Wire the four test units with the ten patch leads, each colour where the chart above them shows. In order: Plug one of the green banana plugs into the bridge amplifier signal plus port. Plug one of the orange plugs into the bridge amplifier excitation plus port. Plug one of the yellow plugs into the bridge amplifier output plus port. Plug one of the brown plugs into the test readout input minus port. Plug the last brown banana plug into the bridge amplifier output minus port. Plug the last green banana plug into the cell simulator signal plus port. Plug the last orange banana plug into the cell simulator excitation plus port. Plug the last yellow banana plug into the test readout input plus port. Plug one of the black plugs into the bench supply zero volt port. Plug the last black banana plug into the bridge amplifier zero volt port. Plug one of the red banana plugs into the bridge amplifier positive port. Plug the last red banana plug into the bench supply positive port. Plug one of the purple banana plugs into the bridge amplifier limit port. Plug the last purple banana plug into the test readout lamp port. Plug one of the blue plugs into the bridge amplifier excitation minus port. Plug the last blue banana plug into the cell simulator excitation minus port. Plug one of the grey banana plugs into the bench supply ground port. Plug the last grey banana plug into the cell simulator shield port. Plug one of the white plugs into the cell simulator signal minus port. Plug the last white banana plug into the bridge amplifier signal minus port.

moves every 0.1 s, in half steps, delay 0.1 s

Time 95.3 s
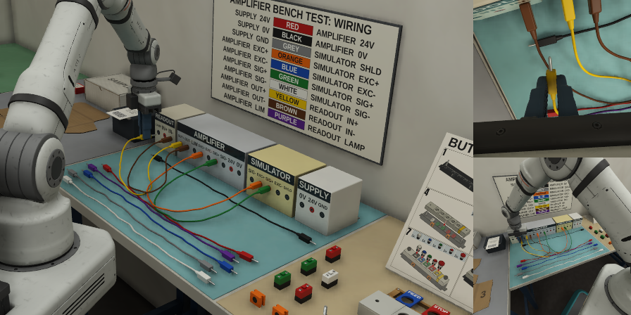C523 R444661644500600499557500418011e428552567

R512534565500480500500
R519532542503488501500
R518522520503494501500
R510512508
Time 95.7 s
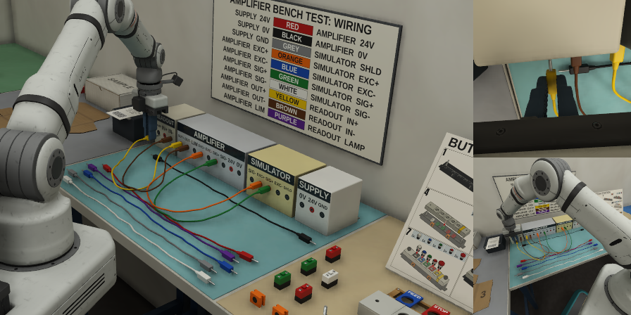C523 R447667654499600500566500424011e431564574

hold
hold
hold
hold
R503498501
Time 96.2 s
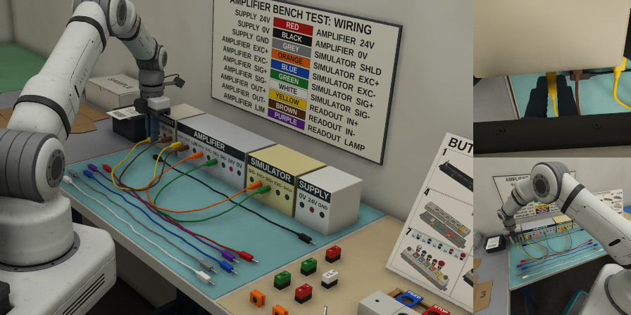C523 R447668654500600500566500425011e431564574

R507498506
R510498508
R514500511
R515498513
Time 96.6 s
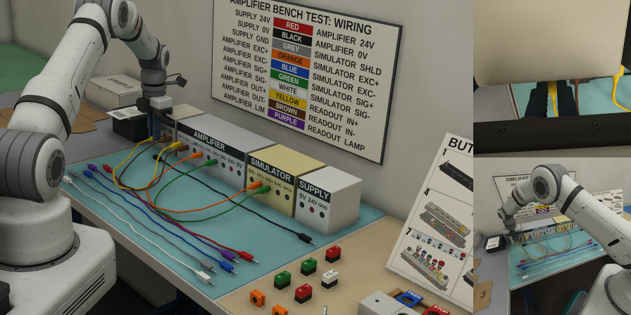C523 R449667656499600500566500425011e432566575

R517500514
R522500519
R524500520
R524500520
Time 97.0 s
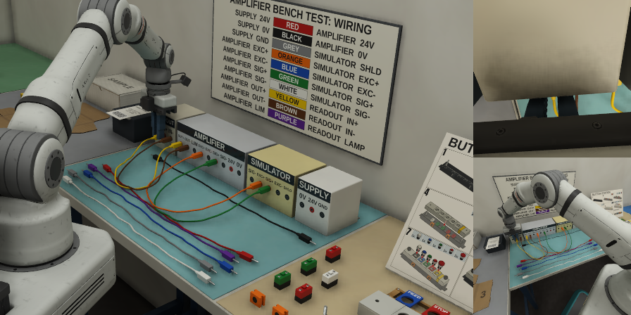C523 R451667658498600498566500425011e433569576

hold
R510500507
R500500500
R498500496503500497500
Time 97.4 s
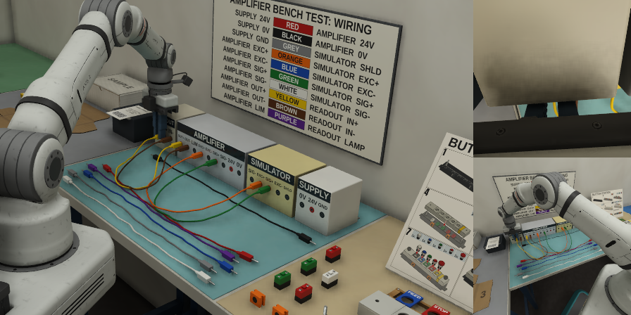C523 R452667659499600499566500425011e433569576

hold
hold
R498500496500500500510
R498500496500500500509
hold
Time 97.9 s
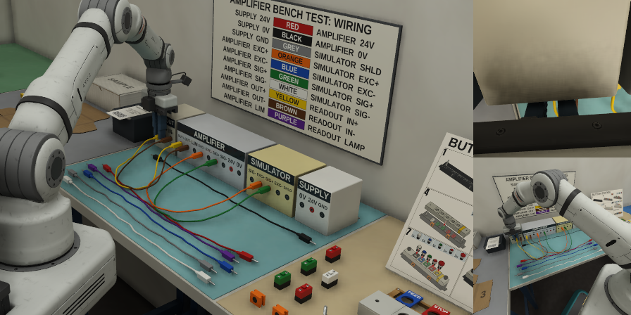C523 R452668658500600500566500425013e433568576

hold
hold
hold
R497484497
R495470489500502500500
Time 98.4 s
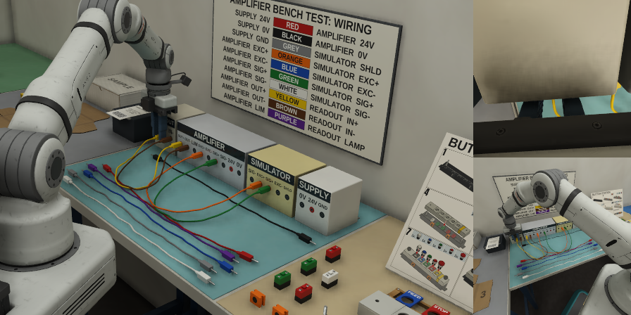C523 R452667658500600500566500425020e433568576

R508462465500510500500
R528464441501518502500
R550476427501526502500
R562490419501532502500
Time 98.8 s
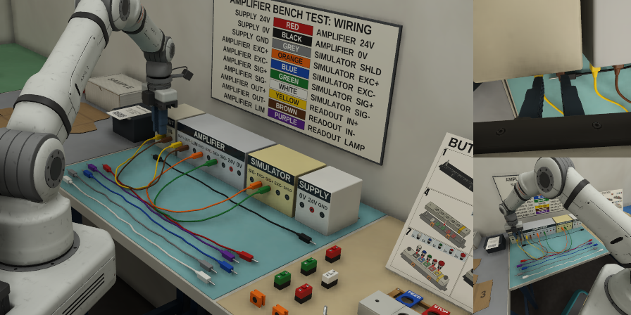C523 R454661651500600501560501420020e434559570

R565498417503534501500
R567500416503534501500
R567500416503532501500
R568500418503532501500
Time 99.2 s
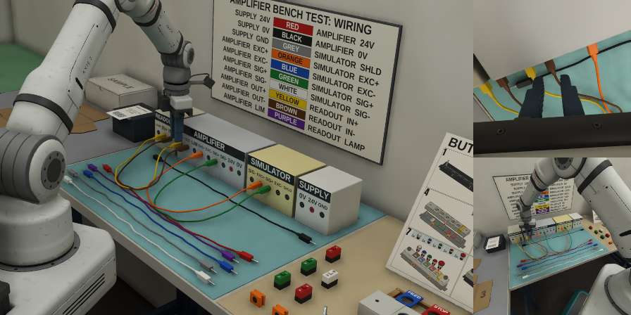C523 R468659633499600503539503408020e440548560

R568498418503534501500
R568498418502534499500
R566500419502534499500
R566500419502534499500
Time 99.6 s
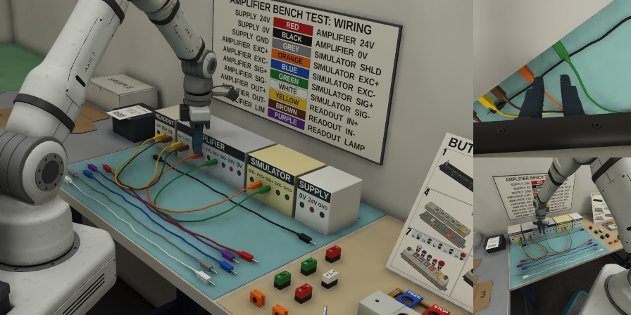C523 R484659613499600506511506401020e449540547

R568498418503532501500
R567498416503532501500
R568500418502534499500
R568500418501534497500
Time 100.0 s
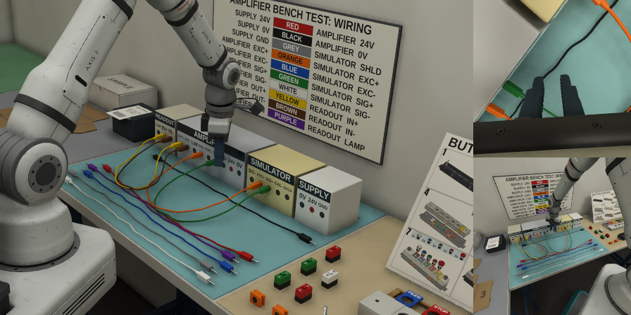C523 R499659594501600508486508401020e455536537

R568498418502532499500
R567498416502532499500
R568500418502534499500
R568500418501534497500
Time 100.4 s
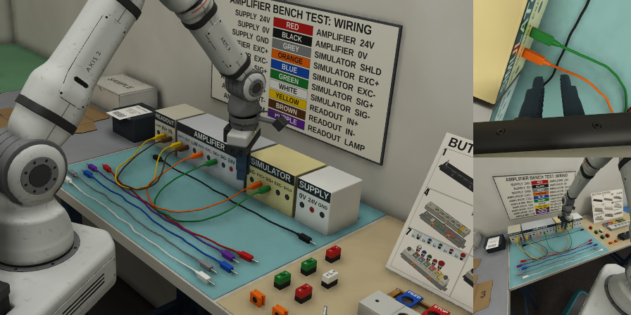C523 R514659576503600509462510408020e462535527

R568500418501534497500
R568502418501534497500
R568506418501532497500
R567514421501532497500
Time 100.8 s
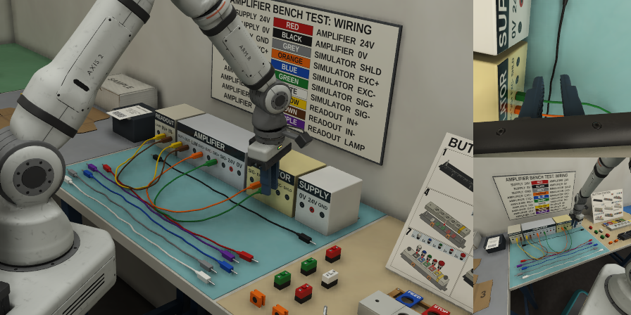C523 R528660558507599509439512421020e468535519

R562524430501530497500
R554532440501524497500
R537530461501514497500
R521522479
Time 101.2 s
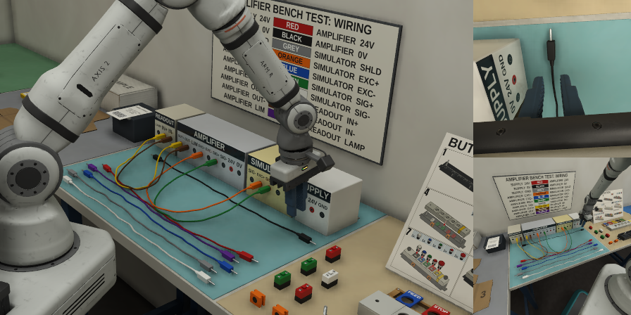C523 R540664544510599509426513434020e474538514

R507510492
hold
R500500500
hold
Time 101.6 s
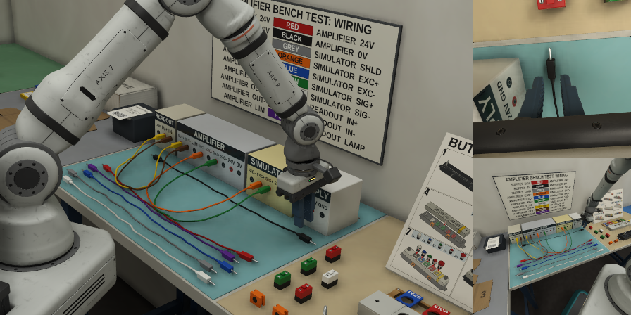C523 R542667541511599509425514436020e477540514

R500502500
R503512501
R503524503
R504534505
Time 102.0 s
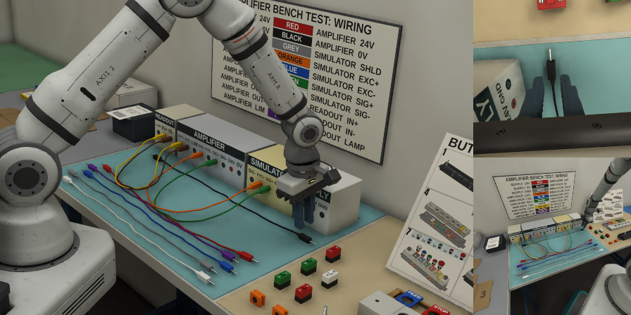C523 R543670542511599509425514436020e479542514

R504538505
R503532503
R501526502
R501514502
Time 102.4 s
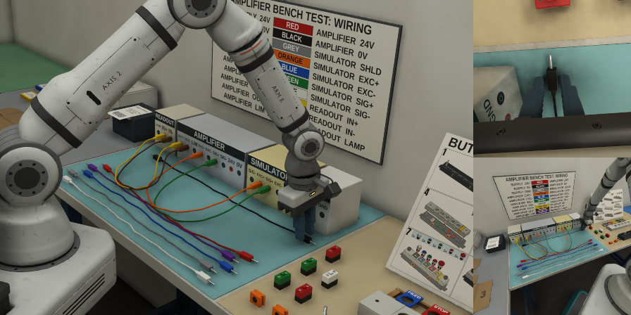C523 R544677542511599509425514436020e482546516

hold
hold
R500500500501500502480
R500500500
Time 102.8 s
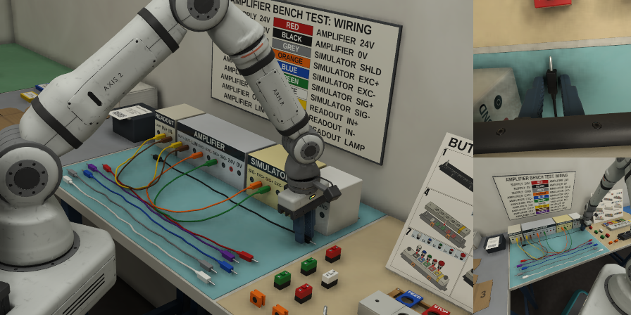C523 R544678543511599509425514436020e483547516

R499500498500500500500
hold
R500498500
hold
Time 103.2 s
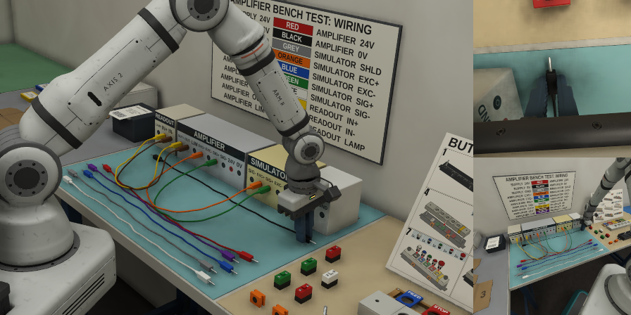C523 R544678543510599509425514436011e483547516

hold
hold
R499484498
R497466497500498500500
R496450495500488500500
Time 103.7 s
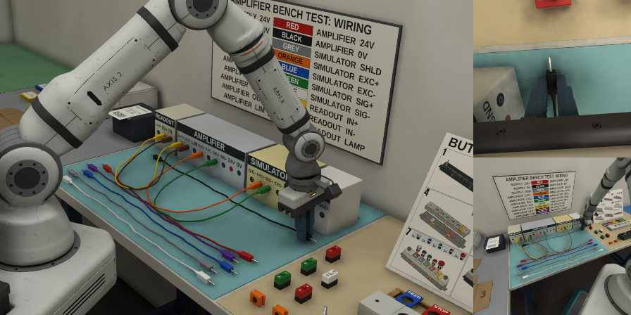C523 R544674542510599509425514435011e481545515

R497444495498478501500
R503446488497470503500
R511450480497464503500
R522462470497462503500
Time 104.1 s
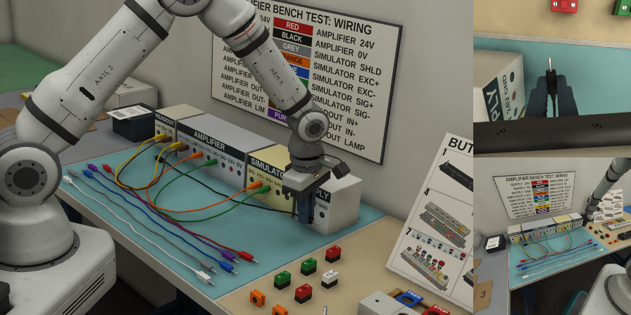C523 R544663540507599510441512420011e477539512

R529474462496462502500
R534486460496462502500
R534494458496462502500
R529498462498462501500
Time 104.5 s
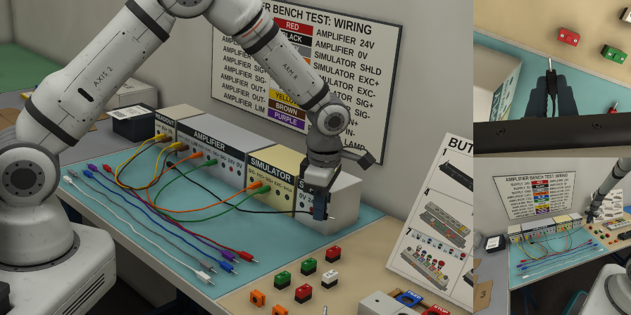C523 R551659531503600509466509406011e480541507

R520498471498462501500
R494500496496462500500
R469502523496462500500
R456500538496462500500
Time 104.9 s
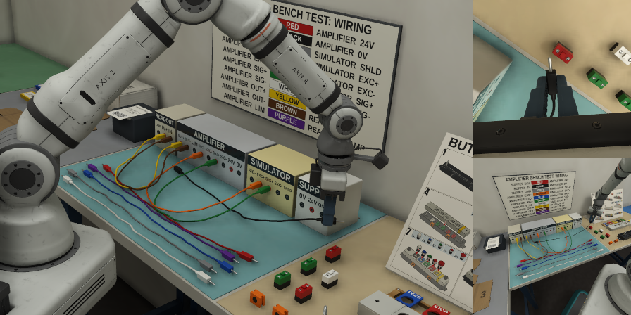C523 R550659530500600507494507400011e480541507

R456498538496464500500
R458500537498464501500
R458502539498462501500
R459502541497462499500
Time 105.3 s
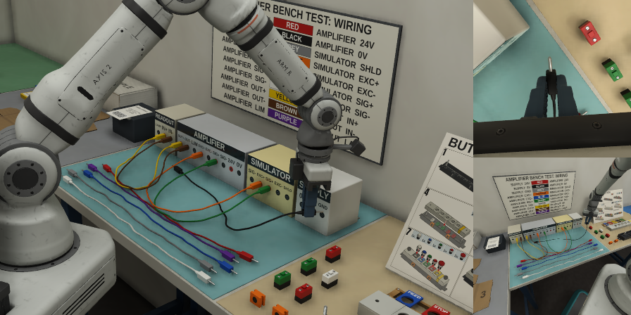C523 R542659537499600504519505402011e477539511

R459502541497462499500
R464506541497462499500
R471514542497462499500
R487524543497462499500
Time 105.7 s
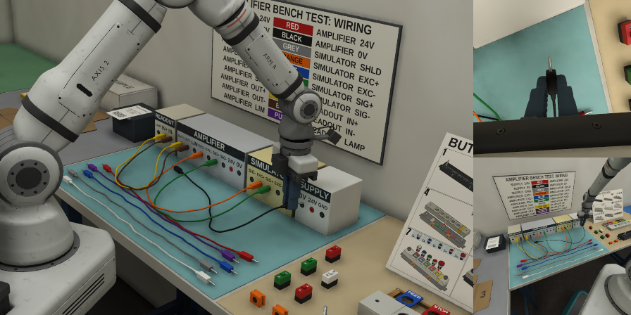C523 R533661548499600501550502413011e473538518

R502532539497464499500
R513530527499476498500
R515524517500488500500
R510512508
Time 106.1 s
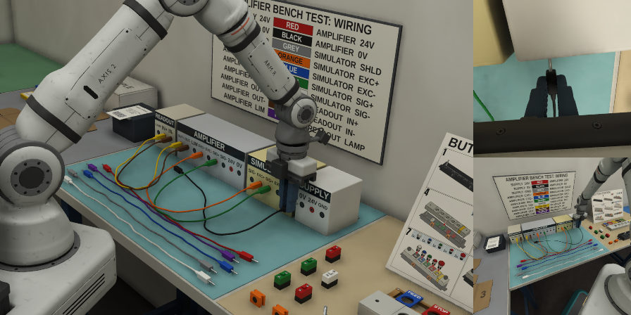C523 R535667554499600500565500424011e476543523

R503504503500498500500
hold
R499498498
hold
